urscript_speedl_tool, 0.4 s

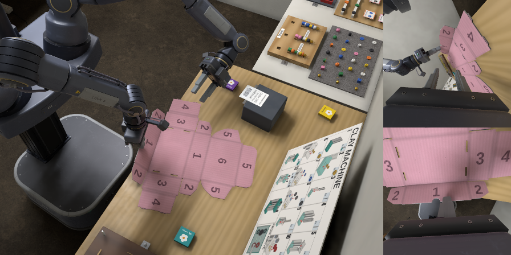R -160 1060 658, 0 100 0, -22 0 -98, 0. L 27 1014 825, -57 31 -76, 57 82 -9, 40. Base. Camera 1896, 0 83 56, 100 0 0

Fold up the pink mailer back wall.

speedl(in_tool([-0.030, 0.000, 0.064, 0.00, 0.00, 0.00]), a=5) # right
rq_move(255) # right
speedl(in_tool([0.011, 0.050, 0.006, 0.15, -0.10, -0.16]), a=5) # left
rq_move(163) # left
set_base([0.000, 0.000, 0.000])
